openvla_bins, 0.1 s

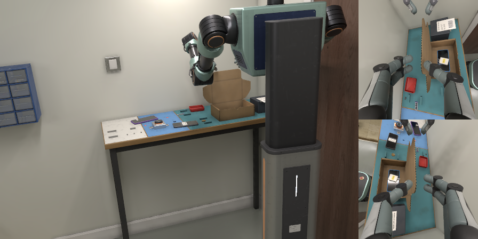R 353 -330 1992, -63 71 33, -27 -59 76, 22, tips 0 -20 146, 12 19 147, -12 19 147. L 201 -306 1959, 61 51 61, 27 59 -76, 22, tips 0 20 146, 12 -19 146, -12 -19 146. Base. Camera 639, -8 -95 -32

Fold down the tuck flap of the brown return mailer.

128 129 128 128 128 128 45 128 128 128 128 128 128 128 128 128 128 129 128 128 128 128 44 128 128 128 128 128 128 128 128 128 128 128 128
